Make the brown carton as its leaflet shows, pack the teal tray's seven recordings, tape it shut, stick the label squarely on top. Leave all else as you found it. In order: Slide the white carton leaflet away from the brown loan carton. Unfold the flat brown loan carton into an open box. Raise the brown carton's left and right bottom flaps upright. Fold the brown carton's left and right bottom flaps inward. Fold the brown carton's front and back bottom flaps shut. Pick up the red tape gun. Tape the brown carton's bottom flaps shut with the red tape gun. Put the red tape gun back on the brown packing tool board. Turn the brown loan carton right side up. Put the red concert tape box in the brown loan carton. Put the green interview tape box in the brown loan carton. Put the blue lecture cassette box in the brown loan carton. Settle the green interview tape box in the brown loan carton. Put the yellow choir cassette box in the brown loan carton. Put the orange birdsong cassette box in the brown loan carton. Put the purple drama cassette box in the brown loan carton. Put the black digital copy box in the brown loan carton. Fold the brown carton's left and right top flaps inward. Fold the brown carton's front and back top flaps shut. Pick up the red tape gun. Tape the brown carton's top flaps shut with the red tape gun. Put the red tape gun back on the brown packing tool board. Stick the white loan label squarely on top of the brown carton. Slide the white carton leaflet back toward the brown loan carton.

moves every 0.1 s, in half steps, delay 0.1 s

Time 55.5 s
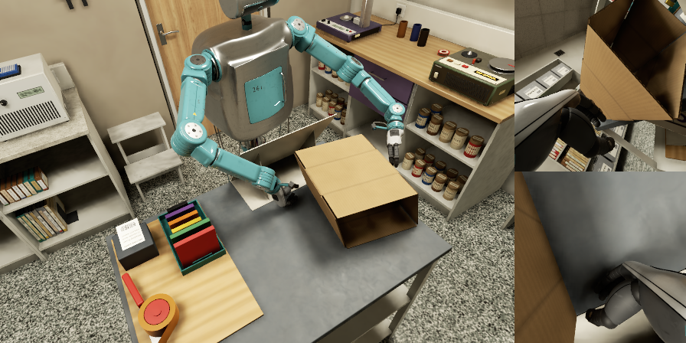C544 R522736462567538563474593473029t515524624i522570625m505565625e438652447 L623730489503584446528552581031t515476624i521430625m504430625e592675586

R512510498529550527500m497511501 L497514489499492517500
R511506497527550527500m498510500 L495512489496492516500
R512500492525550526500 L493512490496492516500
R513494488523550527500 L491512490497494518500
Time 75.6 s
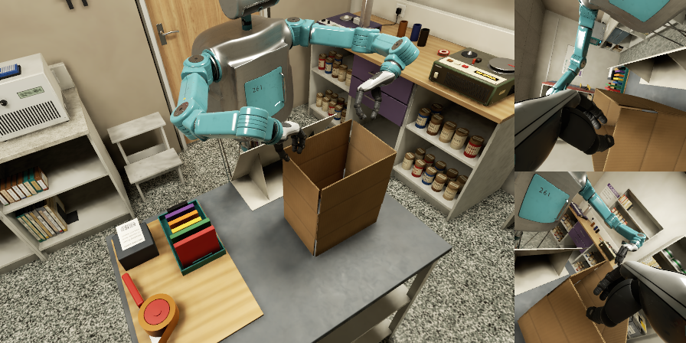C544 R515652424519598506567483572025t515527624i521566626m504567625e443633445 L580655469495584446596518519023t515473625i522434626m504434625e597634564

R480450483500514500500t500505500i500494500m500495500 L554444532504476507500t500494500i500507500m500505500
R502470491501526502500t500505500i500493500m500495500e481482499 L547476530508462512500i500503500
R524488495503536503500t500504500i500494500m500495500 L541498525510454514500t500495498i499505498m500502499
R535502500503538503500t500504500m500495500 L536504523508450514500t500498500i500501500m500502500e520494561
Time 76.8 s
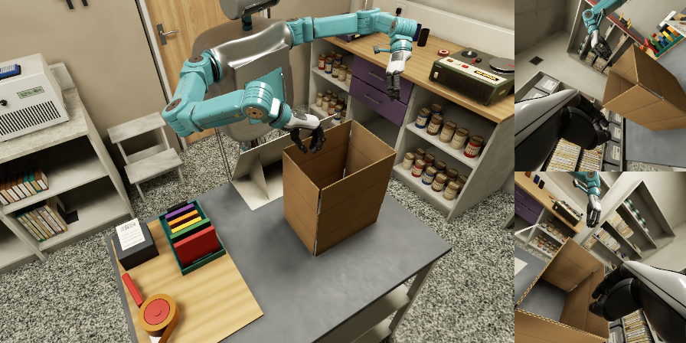C544 R527647421515599498598485515006t515536624i521557625m504557625e438630445 L606648484513593465541527587005t515463624i521443625m504443625e605625590

R540508502502538501500 L537506520511450515500
R540508502503540503500 L538506522511450515500e497476511
R539508503503540503500 L538504522508450514500e497478511
R539508505502540501500 L538504522508450514500e497478503
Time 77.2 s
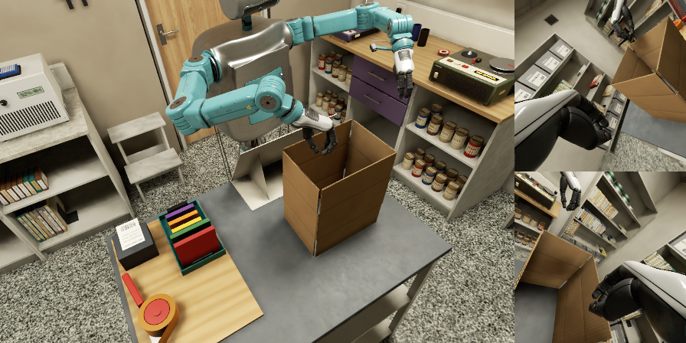C544 R536648421512599496598487487006t515536624i521557625m504557625e442629445 L614649489513596476504523597005t515463624i521443625m504443625e604621594

R540508502502540501500 L538506522509450516500
R540508502502540501500 L537506520509450516500
R540510502503540503500 L539506519510450514500
R536508502501536502500 L537504520510454512500
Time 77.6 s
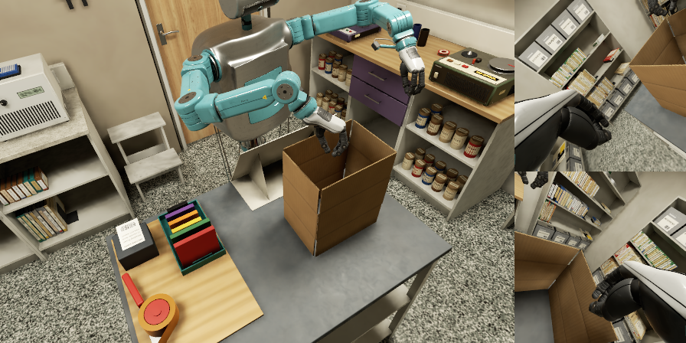C544 R544650422510599496591489459006t515536624i521557625m504557625e449626446 L621651494508599486468516593005t515463624i521443625m504443625e604617595

R523504501501522502500 L523502514505470509500
R509500502500510500500
R500500500500502500500 L500500500
hold
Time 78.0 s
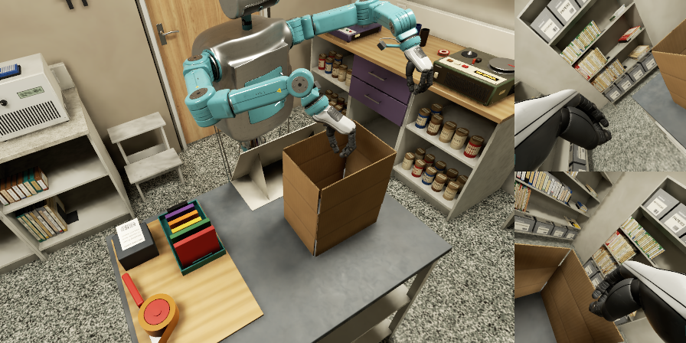C544 R549651422507600495582491444006t515536624i521557625m504557625e455624447 L626651497504600492447509584005t515463624i521443625m504443625e603616593

hold
B500499495
B500497482
B500494464
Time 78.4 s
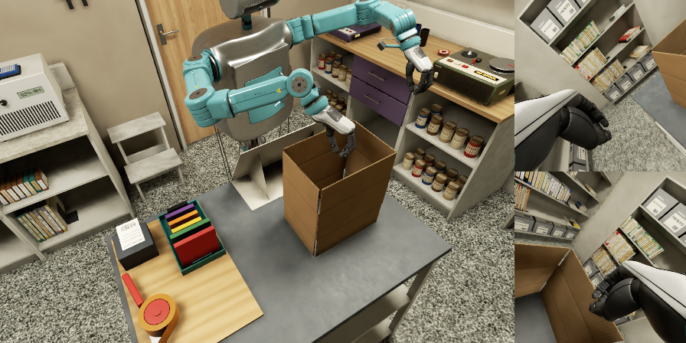C544 R548651422507600495582491444006t515536624i521557625m504557625e454625447 L626651496504600492448509585005t515463624i521443625m504443625e603616592

B500491449
B500490442
B500490444
B500492453
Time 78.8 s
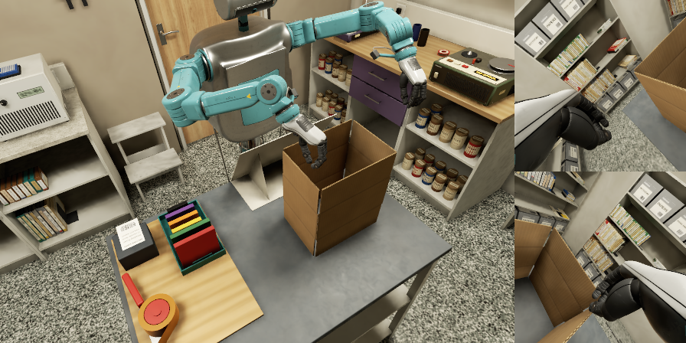C544 R524651411507600494574491433006t515536624i521557625m504557625e435625449 L612651474503600491460509591005t515463624i521443625m504443625e603616573

B500494468
B500498486
L502500501500500500500
hold
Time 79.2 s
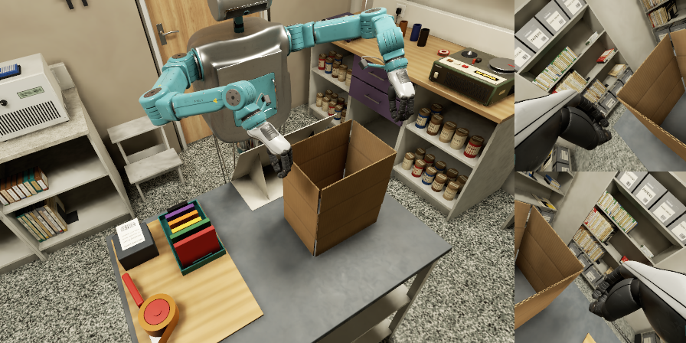C544 R506651405506600493566491426006t515536624i521557625m504557625e421625452 L599651459503600491469509595005t515463624i521443625m504443625e601616558

hold
hold
hold
hold
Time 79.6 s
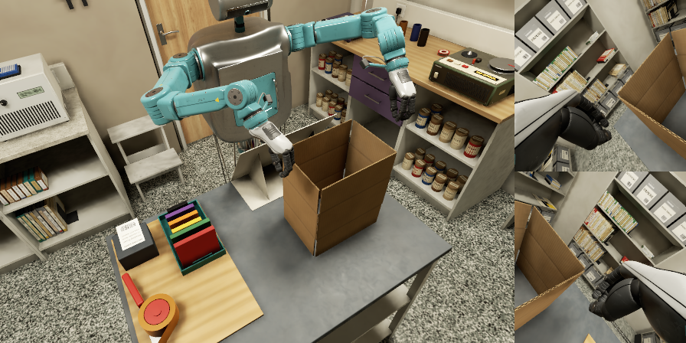C544 R507651406506600493567491426006t515536624i521557625m504557625e422625452 L600651460503600491469509595005t515463624i521443625m504443625e601616558

hold
R511530497 L496530487
R523562493 L489562472
R531580491 L487580464
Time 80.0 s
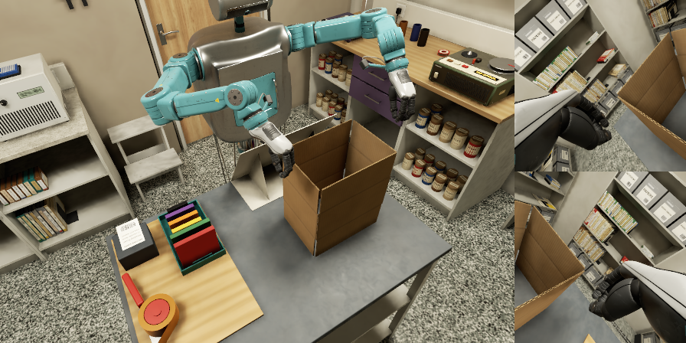C544 R508653406506600493566491426006t515536624i521557625m504557625e422625452 L600653459503600491469509595005t515463624i521443625m504443625e601616558

R533576490 L489576464
R531574493 L488574466
R532570496 L484570467e488522468
R540548507 L472548469
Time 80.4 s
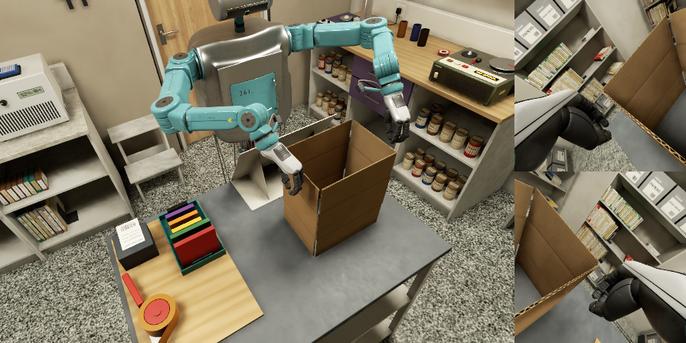C544 R514669404506600493567491426006t515536624i521557625m504557625e428633452 L597669451503600492469509595005t515463624i521443625m504443625e600623551

R548520521 L455520470
R554506532 L447506470
R554502534 L447504470
R554510532500500500500 L447512470500502500500
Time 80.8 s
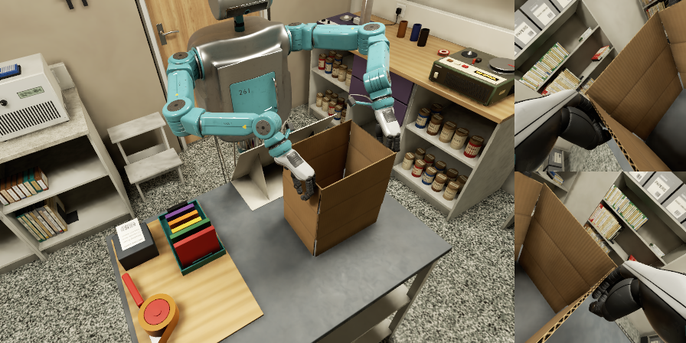C544 R523675407506600493566491426006t515536624i521557625m504557625e435636453 L589675445503600492469509595005t515463624i521443625m504443625e596625544

R556518533i501501501e545500509 L445520469
R552532532i501503502 L448532472e476508463
R544544528 L455544476i501496501
R533556519i501505502 L467554481i501495502
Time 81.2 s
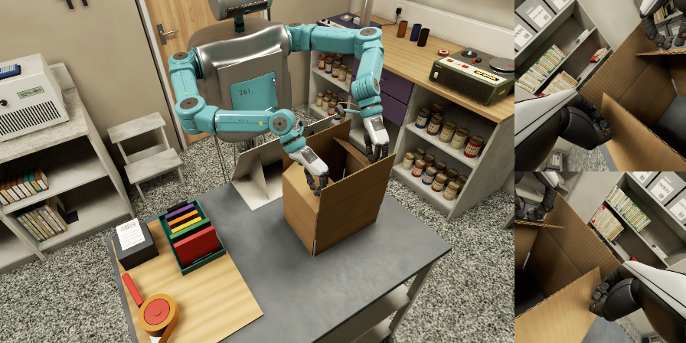C544 R533678413506600493566491425005t515536624i520554624m504557625e444636455 L580679440503600492469509595004t515463624i521446624m504443625e592626537

R522562512499498502500 L478562488501500498500i501495502
R508568506495500506500i501503501 L493568498502500493500t502501501i500498501
R495568497492500509500t503499501i500499500 L507568504503500489500t503502501i500501499
R480562489491500511500t503498501i500498499 L523562514506500486500t502502501
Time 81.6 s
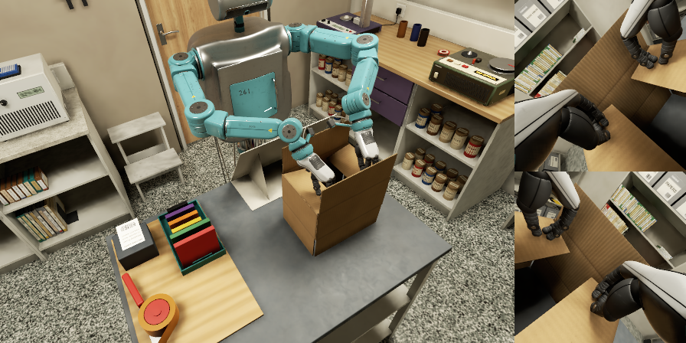C544 R538689416504600492566491426006t513538624i522559626m504557625e449642457 L575689437505600492470510595005t514462624i522441626m504444624e589631532

R467552481489500514500 L533552519506500486500t500501500m500498501
R465534479489500514500m500502501 L535534521506500486500t499500500m500497502
R469516482491500511500t499500500 L531518518506498486500
R479506487494502508500m500503502 L522506512m500497502
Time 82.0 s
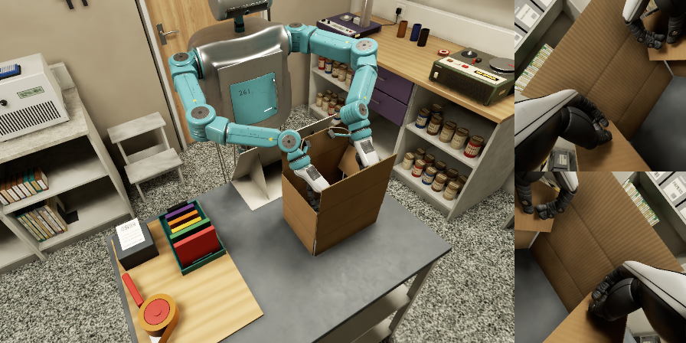C544 R533699413496599484568491427006t516536625i521557625m504556624e448646457 L580699440515599495471509595006t515464624i521442625m504444624e589634533

R491500492499502502500 L509500503501500498500
R516484506506500492500m500503501e506488500 L487488491497500509500e499490498
R535468519514500483500t500499500i500501500m500503501 L467470481493500519500t500503500i500497500m500494501
R533446519516500483500 L467446481492500521500t500509500i500492500m500488501
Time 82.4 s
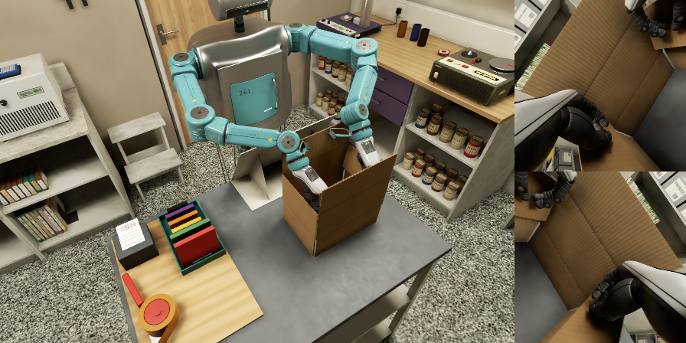C544 R532698413495599484568492427007t515536625i521557625m504558626e448645457 L581698440516599496471508595006t515464624i521442625m504442625e589634532

R519430513514500485500m500502500 L481428491493500519500t500514500i500487500m500484500
R496412507508500491500 L498412507495500512500t500517500i500484501m500481499
R478400504m500499499 L509402522t500519500i500482501m500482499e520452532
R468394504 L513394529t500518500i500482500m500485499e518444532
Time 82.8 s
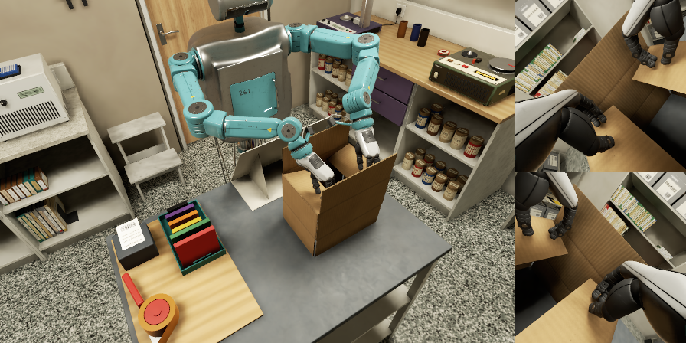C544 R537685416505600493567491426009t515535625i521558625m504560626e447640456 L576685438503600492469509595034t515477625i521429625m504426626e590629534

R465394502 L514394531t500513500m500491500
R465396502m500499500 L514396531i500493499
R470404503e479448498 L513404529
R480438502 L508438519
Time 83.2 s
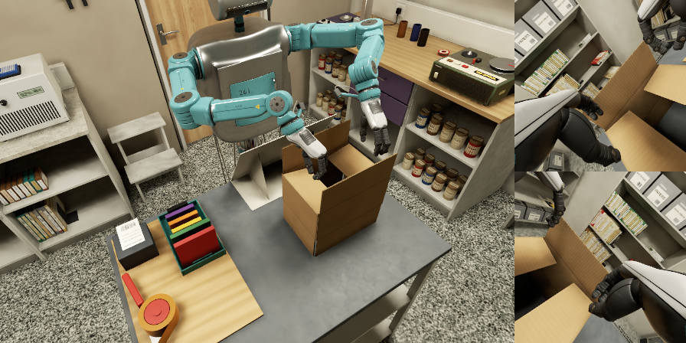C544 R530663417506600493567491426008t515535625i521558625m504559625e440629454 L578663444503600491470509595068t515495625i522412625m504411625e593618541

R492476500
L502500499
hold
hold
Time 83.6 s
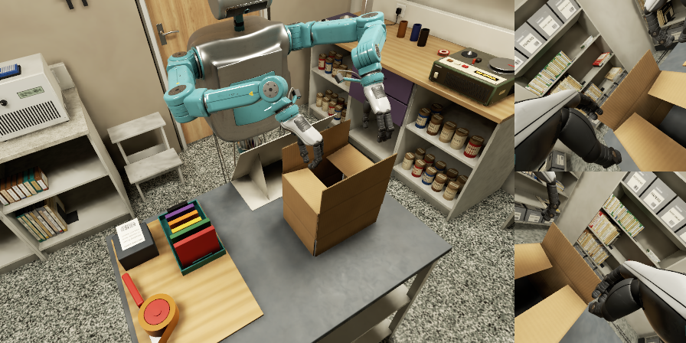C544 R527655417505600493567491426008t515535625i521558625m504559625e438625454 L579655447503600491470509595070t515496625i522411625m504411625e594615543

R497496539509500489500 L492502480495514504500t500499500i500503500m500501500
R495494573518500478500 L484506455488526508500t501494500i499505501m500502500
R494494590523498474500 L481508443484532509500t500499500i500502501m500501500
R494492590523498474500e454518493 L481506443484532509500t500494500i500504500m500503500
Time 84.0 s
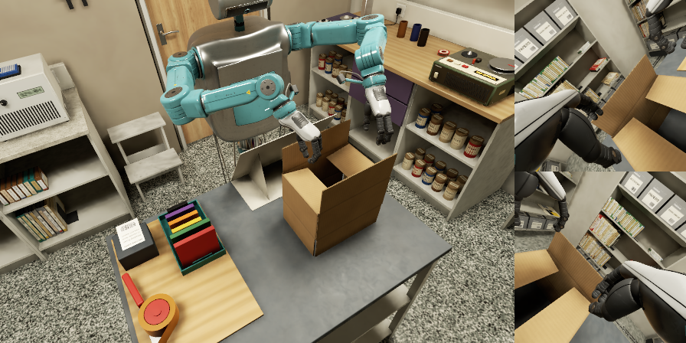C544 R527654424513599499566491425008t515535625i521558625m504559625e434627453 L578655442499599488478512597066t515494625i521413625m504411625e593617542

R493492594525498473500e457520494 L481506445484530509500t500501500i500499500m500501500
R493492594525496473500e457524496 L481508445482530510500
R494494592525496473500 L479506446482532510500
R496498591524498476500 L481510445484532509500
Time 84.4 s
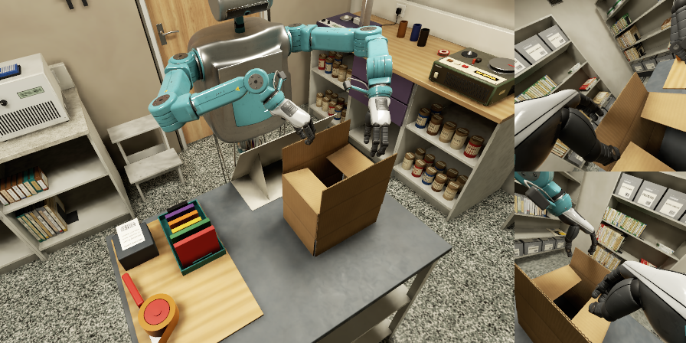C544 R527652444531594515565490425008t515535625i521558625m504559625e425631452 L573657430489597478499522598063t515492625i521414626m504413625e590624535

R501514587523498478500 L484524448486528508500
R510532581519498480500 L487544456487524506500
R521558556513498488500 L492572473491516505500
R531570532 L496586493
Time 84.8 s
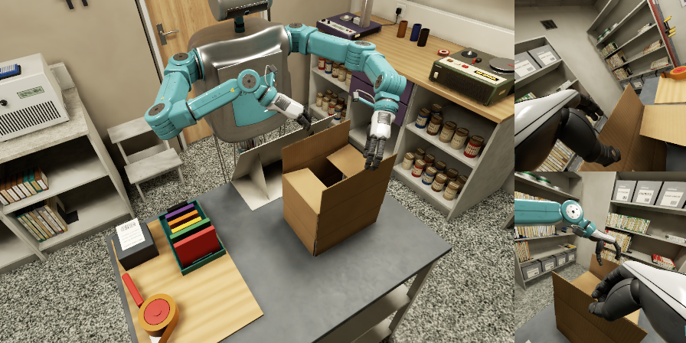C544 R528654462546584529565491424008t515535625i521558625m504559625e421639452 L569661420478593472517532593065t515493625i521413626m504413625e582633526

R534546500 L493558512e517526520
R534510475 L485516527
R531502457499500498500e521492500 L480496537499500498500
R531514451 L477498540
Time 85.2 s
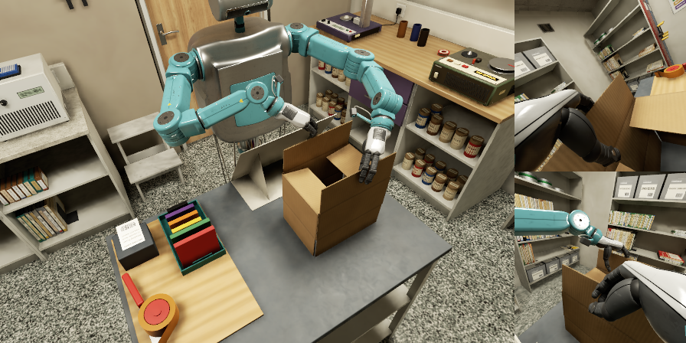C544 R534663464547582532565492425008t515535625i521558625m504557625e426645453 L568672421476593471519534592065t515493625i521413626m504413625e584640528

R531530449 L477502540506500498500
R527540452m499504502 L476506539510502499500i501504500
R521548460m499506502 L477510536514504498500i502506500
R515552468m499507502 L480512531515506495500i502507500
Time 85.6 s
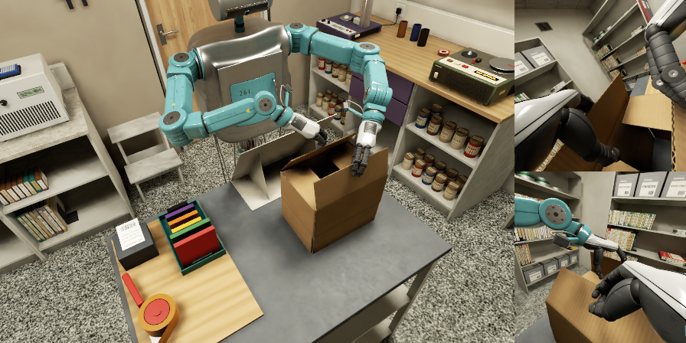C544 R540668454547582532565491425006t515535625i521558625m504554624e430646453 L563673429477594473519531593068t515493625i520407625m504413625e590637535

R509554481m500508503 L481516527515506495500i502510500
R503554491m500509503 L482522524515504495500i502511501
R499546498 L484530524517504495500i502511501
R499536502m499508503 L486536523520504496500i502511501
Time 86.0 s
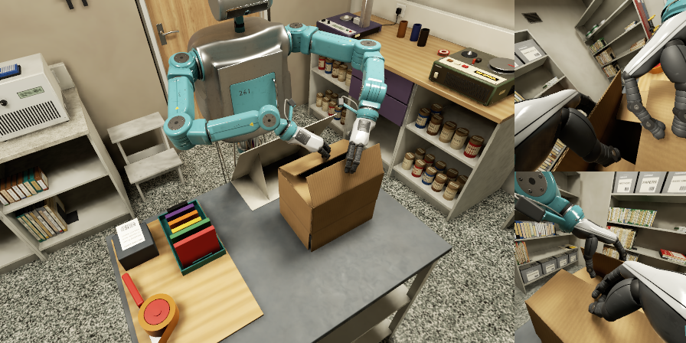C544 R543678450548582531565491425007t515535625i521558625m504556624e431651455 L560674434479596481521523595067t515494625i520408624m504413625e591636536

R498526501m499508503 L489538520520506496500i502511501
R502520499 L490542516519506494500i501510501
R501514498m500505503 L493544511519504494500i500510500
R502510499 L496542507519502494500i499509500
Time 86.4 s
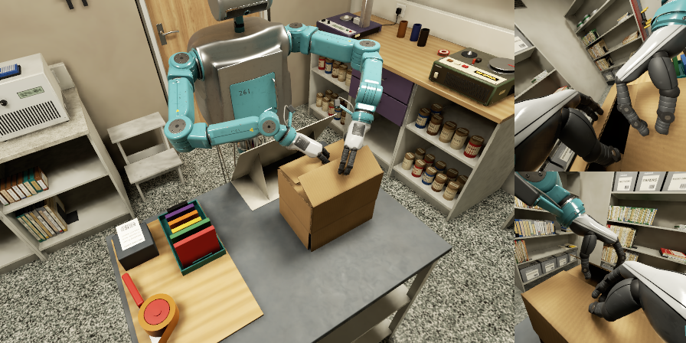C544 R542682450548582531565491425009t515535625i521558625m504560625e430654455 L558679438481598492524513596065t515494625i523413625m504413625e590636535

R501506498 L496538507
Rm500503502 Li499504500
Li499495500
Rm500502501 Li499492500
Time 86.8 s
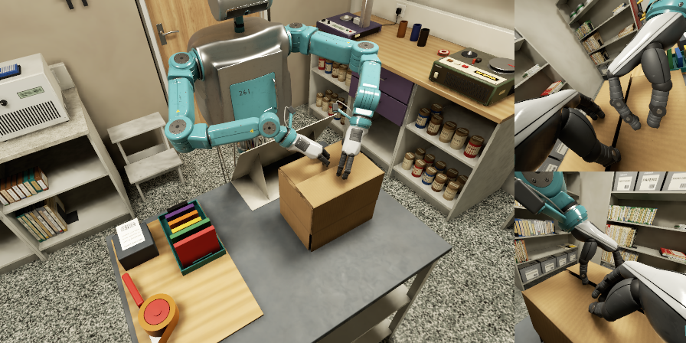C544 R542683450548582531565490425009t515535625i521558625m504561626e430654455 L557683439483599498525506597062t515494625i522421625m504411625e589636533

hold
Rm499501501 L501512502m500502501
hold
Lm500503502
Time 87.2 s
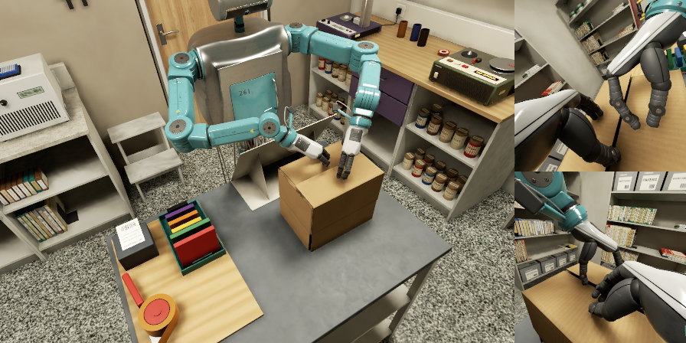C544 R543683450548582531565490425009t515535625i521558625m504560626e430654455 L557684439483599498525506597066t515493625i521413625m504411625e589636533

Rm500500501
Rm501500500
Lm500503501
R501502502m500499500 L501510502e496494495
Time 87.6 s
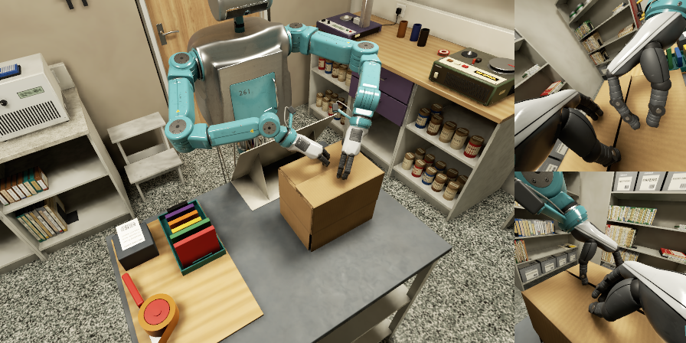C544 R543683450548582531565490425009t515535625i521558625m504560626e431654455 L557684439483599498525506597065t515494625i521413625m504412626e589636533

R501466502m499499500e502474493 L501490502
R501422502e505450488 L501466502m500503500
R498392499m500499499 L499450502
R489392497501504502500t500499500i500502500m500501499 L499442502m500504499
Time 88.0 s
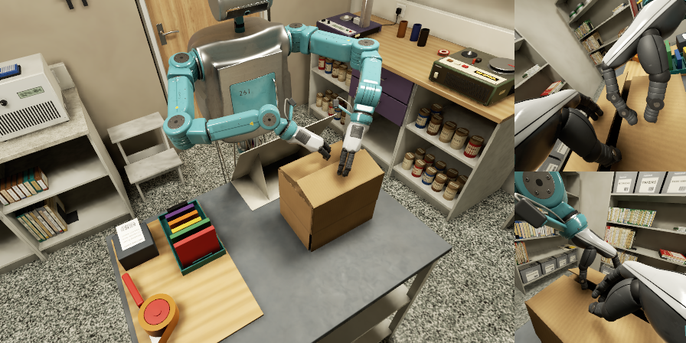C544 R543673450548582531565491425009t515535625i521558625m504559626e431650454 L557679439483599499525505597066t516494625i521413625m504412626e589633533

R460420485503516503500t500493500i500508500m500507500 L501440502m500501499
R427454474504528505500t500488500i500513500m500512500 L502438499m500498499
R408480465504534505500t500484500i500516500m500516500 L499438498t498500500
R402490465506536505500t500482500i500517500m500517500e421488501 L498438499t499502500i500498500m500496500
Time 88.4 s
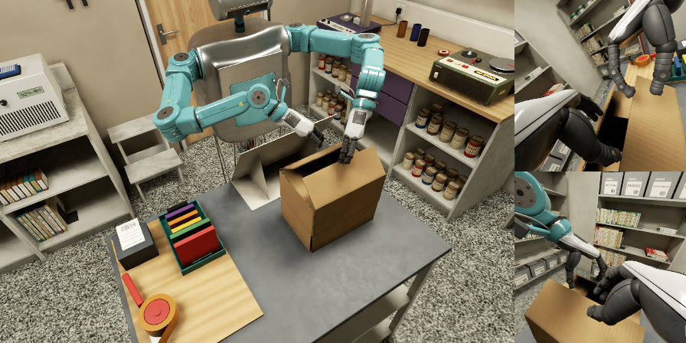C544 R532658446550583526554494416026t515527625i522568625m504568625e426641452 L558666440483599500525504597065t515494625i521413625m504414625e588628532

R402496465506538505500t500485500i500514500m500514500e422486505 L498438499501500502500t500508500i500492500m500492500
R404498464506538506500 L493442498501498504500t500513500i500487500m500487500
R404498464506538506500 L483452493500492508500t501516498i500485499m500484500
R401498463506538506500 L474466489502488512500
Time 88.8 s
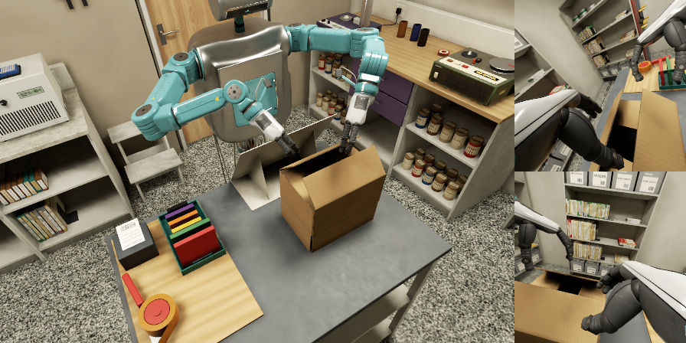C544 R512657439553584515530499405059t515510625i522584625m504584625e410639453 L556654439481598500524504597087t515505625i521401626m504403625e587622531

R401498463506538506500 L469476488500486515500e489482493
R404498464506538506500 L467484487500486515500i500499500e493488496
R405500464506538506500 L467488489500484515500
R405504464506538506500 L467488487500484515500
